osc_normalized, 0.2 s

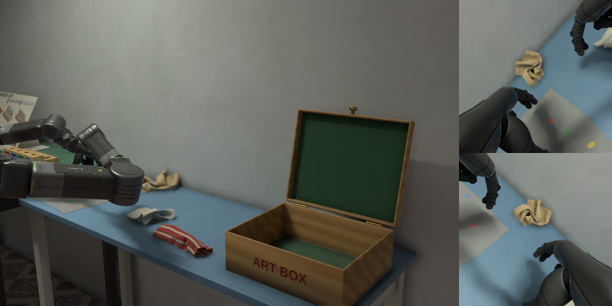R 547 -64 94, -1 0 -100, 99 12 -1, 87, tips 14 -4 125, 24 98 125, 6 97 125, -10 40 66, -21 39 60. L 563 127 94, -1 1 -100, -96 29 1, 86, tips 15 4 124, 23 -98 126, 7 -97 125, -10 -41 66, -21 -39 60. Base. Camera -428 -1389 615, 74 62 -25, 64 -77 -1

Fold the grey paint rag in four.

[0.003, 0.005, -0.002, 0.000, 0.000, 0.000, -0.79, 0.000, 0.000, 0.000, 0.000, 0.000, 0.000, 0.000, 0.000, 0.000, 0.000, 0.000, 0.000, 0.000, 0.000, 0.000, 0.003, 0.006, -0.004, 0.000, 0.000, 0.000, -0.80, 0.000, 0.000, 0.000, 0.000, 0.000, 0.000, 0.000, 0.000, 0.000, 0.000, 0.000, 0.000, 0.000, 0.000, 0.000, -0.011, 0.343, 0.002]
